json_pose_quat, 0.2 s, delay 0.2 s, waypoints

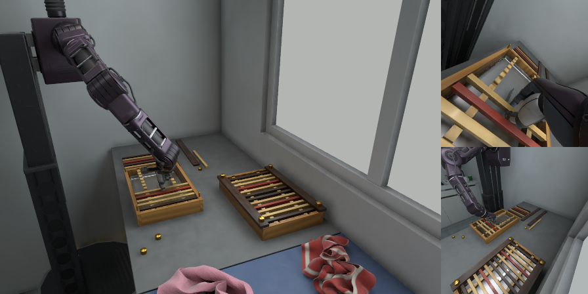R 258 -379 51, 2 2 -100, 16 99 2, 2, tips 13 29 104, 14 50 105, 6 37 54, -8 33 49, -17 32 46. Base. Camera -52 -1330 614, 47 80 -38, 86 -51 -1
{"arm": {"position": [0.258, -0.379, 0.051], "rotation": [0.007, 0.078, 0.997, 0.012], "gripper": 0.002, "thumb": [0.013, 0.029, 0.104], "index": [0.014, 0.050, 0.105], "middle": [0.006, 0.037, 0.054], "ring": [-0.008, 0.033, 0.049], "little": [-0.017, 0.032, 0.046]}, "base": [0.000, 0.000, 0.000]}

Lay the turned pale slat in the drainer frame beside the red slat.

{"arm": {"position": [0.259, -0.378, 0.051], "rotation": [0.011, 0.078, 0.997, 0.013], "gripper": 0.008, "thumb": [0.013, 0.024, 0.104], "index": [0.014, 0.053, 0.105], "ring": [-0.008, 0.034, 0.049], "little": [-0.017, 0.033, 0.046]}}
